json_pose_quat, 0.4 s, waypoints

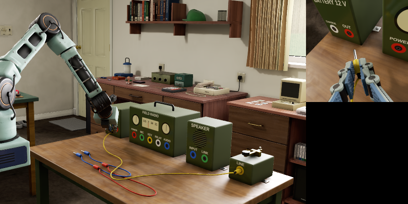R 620 174 80, 59 53 -62, 67 -74 0, 12. Base. Camera -381 -1200 541, 66 73 -19, 74 -67 2
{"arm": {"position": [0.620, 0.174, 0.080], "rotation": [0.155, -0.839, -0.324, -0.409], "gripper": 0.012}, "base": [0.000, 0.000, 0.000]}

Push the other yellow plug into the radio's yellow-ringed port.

{"arm": {"position": [0.618, 0.046, 0.077], "rotation": [0.048, -0.892, -0.107, -0.437], "gripper": 0.000}}
